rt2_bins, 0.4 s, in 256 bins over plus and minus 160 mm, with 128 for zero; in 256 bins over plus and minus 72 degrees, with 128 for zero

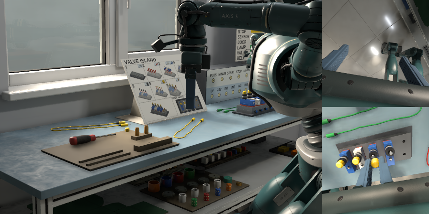R 55 -727 137, 0 0 -100, -63 -77 0, 16. L 348 370 259, 0 0 -100, 0 -100 0, 110. Base. Camera 330 1498 475, 8 -98 -21, -100 -8 1

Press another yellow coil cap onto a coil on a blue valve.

0 129 128 126 128 128 128 255 128 128 128 128 128 128 0 128 128 128
